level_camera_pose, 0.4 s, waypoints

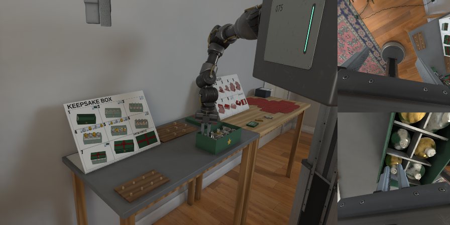R 201 475 1109, 0 100 0, 96 0 -26, 16. L -126 -28 459, -1 100 0, -8 0 100, 110. Base. Camera 546, 1 31 95, 100 -3 0
R550619527500600500596500474016 L469493365499600500492500600110 B500500500

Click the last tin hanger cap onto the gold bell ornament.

R550620527500600500596500474031 L468493365499600500492500600110
